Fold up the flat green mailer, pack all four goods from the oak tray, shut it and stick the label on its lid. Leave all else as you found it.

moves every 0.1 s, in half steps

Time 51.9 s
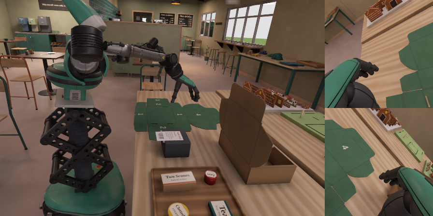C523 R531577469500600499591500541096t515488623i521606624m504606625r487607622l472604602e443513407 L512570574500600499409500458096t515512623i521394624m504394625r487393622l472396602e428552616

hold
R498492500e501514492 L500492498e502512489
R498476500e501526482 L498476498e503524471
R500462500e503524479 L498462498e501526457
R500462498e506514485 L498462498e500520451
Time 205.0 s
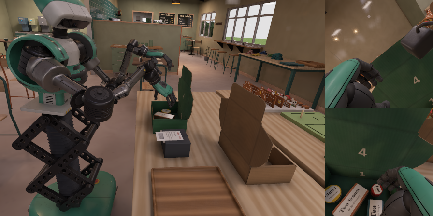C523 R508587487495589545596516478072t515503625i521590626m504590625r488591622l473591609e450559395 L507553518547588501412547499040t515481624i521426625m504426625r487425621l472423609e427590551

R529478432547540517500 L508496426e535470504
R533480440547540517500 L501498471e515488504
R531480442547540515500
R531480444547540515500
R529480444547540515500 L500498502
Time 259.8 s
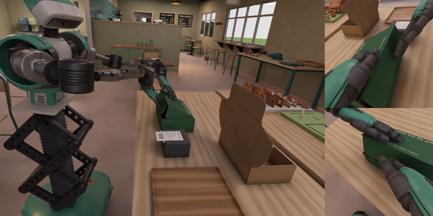C523 R479587489444572541581537546028t555604574i527643597m504652603r483640603l460622585e441533386 L501595524471591470427499568030t555396575i526356596m505346601r483355597l460377585e421558586

R522508500m500503497 L500504500500500500500r500500501
R519504503m500504496r500504495
R517500503m500504495 L498502500502500500500
Rm500502497
Rm500505494 Lm499503504r501503503
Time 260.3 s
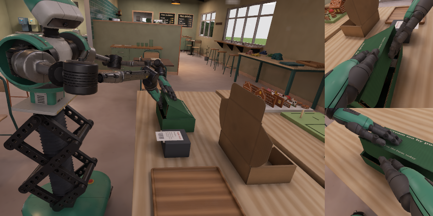C523 R482588490443572540580538546027t555604574i527643597m504650606r483642602l460622585e443534389 L501595524472591470427500568030t555396575i526356596m504346601r482354597l460377585e421558586

R502498500m500506492
Rm500507491 Lr500502502
Rm501507491 Lm500504504r500499498
R502506500m501507490 L498508500502500498500r500500499
R500514498m501507490 L496518501502500489500r500500499
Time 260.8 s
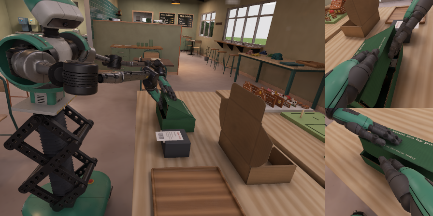C523 R482589490443572540580538546028t555604574i527643597m505652604r483642602l460622585e443534389 L501596524474592470426501568030t555396575i526356596m504346601r482355597l460377585e420558586

R496522499m500506490 L494524501502500486500
R494522499m500506490 L494526499502500486500r500501501
R494520499m499502495e500500498 L494526499504500485500m500504505r500500501
R494518499m499505490 L494524499504500485500e482502513
R487508492m500503493 L494524499504500487500
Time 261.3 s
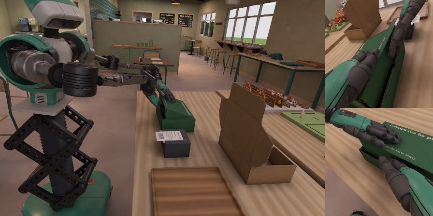C523 R480594489443572540580538546029t555604574i527643597m504653601r483642601l460622585e443536388 L500602524488595472427511568030t555396575i526356596m505346601r482355597l460377585e415560590

R473494486500500500500m500504492 L496524499504500487500
R463480474m500505492 L496526499504500487500m499505505
R459466462m500503497 L496524499502500488500
R469454434m500499504 L496522501502500488500
R488444401m500497506 L496522501504502487500m499504505
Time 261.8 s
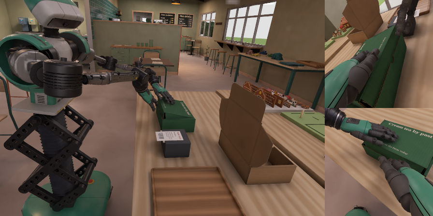C523 R472586478444572541581537546031t555604574i527643597m504656597r483642601l460622585e435533378 L500607524500596473429519568030t555396575i526356596m504346601r482355597l460377585e410562592

R502440378498500498500e427482425 L498524500504500487500
R509440373495500495500m500497504e426480435 L500524500504500487500
R515456392486502486500m500498504 L498522500502500488500
R522478421473508472500 L500522500502500489500m499504504
R526496449466512463500m500500501 L500522500503500491500m500503503
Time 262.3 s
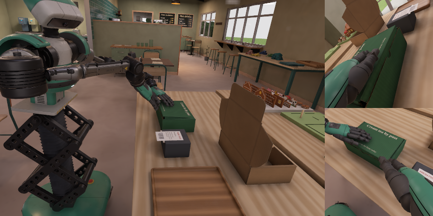C523 R476576451457584533588530537029t555604574i527643597m504653602r483642601l460622585e419529363 L500613524511596475432526568030t555396575i526356596m504347602r482355597l460377585e407564593

R528506463463512459500 L500518500503500493500
R529510469463512458500 L500516502503500495500m500504504
R530512471463512458500 L500516502501500496500
R528512471463514458500 L500516500501500496500m500505505
R528512473465514457500 L500514500501500496500
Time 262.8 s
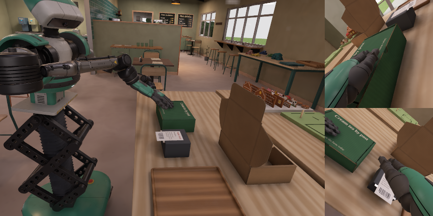C523 R485580442495600504598504519029t555604574i527643597m504653602r483642601l460622585e417526362 L501616524517596476433529569030t555396575i526356596m504347602r482355597l460377585e406565593

R528514473465512457500 L500512500502500498500
R528516471463512458500e521500515 Lm501504505
R528516471463514458500e525500516 Lm501505506
R530516473463514458500 L500504502502500502500r500501501
R530516473463512459500
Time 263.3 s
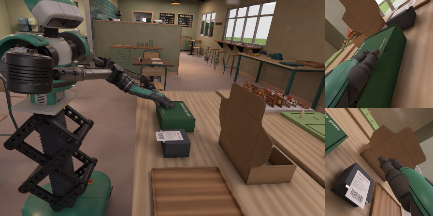C523 R493583433529591470596473511029t555604574i527643597m504653602r483642601l460622585e422527366 L501617524519595476434530568030t555396575i526356596m504346601r482355597l460377585e405565593

R530520473465512459500 Lr500501501
R523514478472510468500
R513506490 Lm501506506
hold
R500498500500500498500 Lr500502501
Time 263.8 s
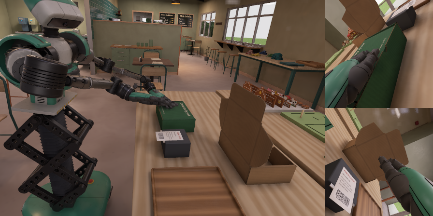C523 R498585428542579455590458511029t555604574i527643597m504653602r483642601l460622585e428530370 L501617524519595476434530568030t555396575i526356596m505346601r483355597l460377585e405566593

hold
Lr500501502
Lm500506506r500502502
Rt505497501i500498502m500499500 Lr500502503
Rt520478513i499490511m500492507r500492507l500498502 L498506500m500506507r499501501
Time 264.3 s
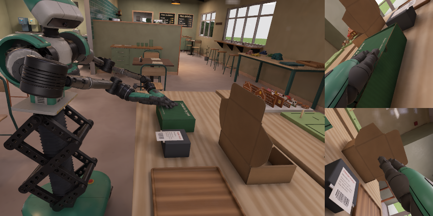C523 R497585428543578455590457511030t558602575i527642598m504652603r483642602l460622585e428530370 L501617524519595476434530568030t555396575i526356596m504347602r483355598l460377585e405566593

Rt521449532i498481518m501478517r502448520l503477516 Lm500506507r499501502
Rt496422544i498473521m502466519r505409498l512435512 Lr500501501
Rt452409538i498473517m502464515r507413459l518422482
Rt442430519i499481510m501475507r506452445l513444459
Rt457460503l510480466
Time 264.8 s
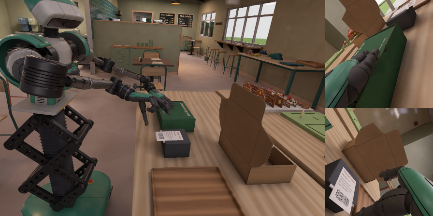C523 R497585428543578455590457511096t528497626i524608623m506609625r490540573l477539569e428530370 L501617524519595476434531568030t555396575i526356596m504346602r482355597l460377585e405566593

Rt481484497l505498486
Rt492499500i500498501m500498501r500500496l501500494
R498512500501500494500t496508500i500494501m500493500 L498492500
R492530499503500481500t498514501i500488501m500488500e505518503 L498470500
R488544498504500473500i500487501m500489500e510526509 L500454512502502502500
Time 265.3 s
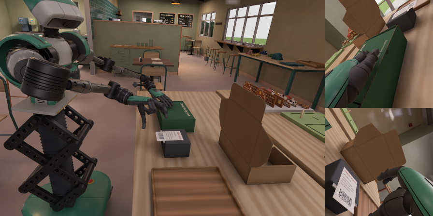C523 R497589428549575456586450511084t515498624i524597625m506598625r490540566l478539559e428532370 L501613524519596477434530569027t555396575i526356596m504352608r482356598l460377585e405565594

R488544498503500471500i500488500m500488500 L498446527m501500500r500499499
R488544500503500471500t500505500i500488500m500488500 L492454550500504500500m500496495
R486546500505500471500t500500498i500489500m500488500e504556512 L488470573500506498500m500495494
R488548500505500471500t500500498i500488500m500488500e500564510 L484484586500508498500
R492546499503500471500t500506499i500488500m500488500e498566512 L484488588500508500500m500498498
